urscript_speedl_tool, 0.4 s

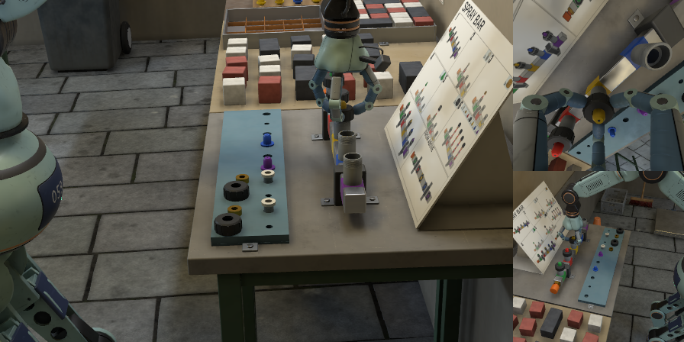R 129 546 1421, 0 100 0, -97 0 -23, 37, tips 0 -26 132, 23 13 132, -23 13 132. Base. Camera 647, -2 41 91, 100 4 0

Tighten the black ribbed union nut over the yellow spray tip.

speedl(in_tool([0.000, -0.001, -0.001, 0.02, 0.00, -0.50]), a=5)
rq_move(176)
set_thumb([0.000, -0.029, 0.009])
set_index([0.038, 0.016, 0.014])
set_middle([-0.035, 0.021, 0.014])
set_base([0.000, 0.000, 0.000])
